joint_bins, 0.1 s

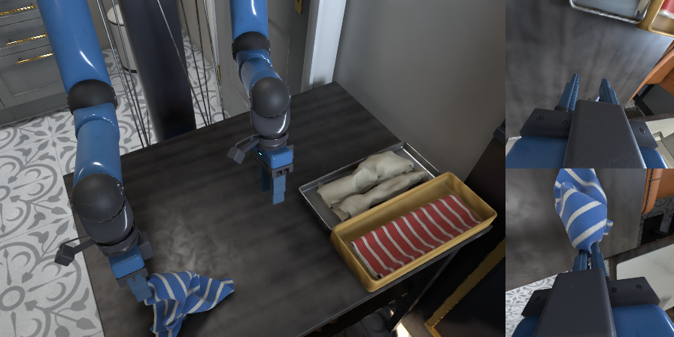R joints 8 27 80 2 -91 -98, 647 -285 97, 27 0 -96, 96 0 27, 10. L joints -20 20 94 0 -99 111, 568 35 111, 24 -8 -97, 97 2 24, 39. Torso joints 650. Base. Camera 1011 -237 790, -58 30 -76, 46 89 -1

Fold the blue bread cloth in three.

128 125 139 129 122 128 23 128 128 128 128 128 128 105 128 128 128 128
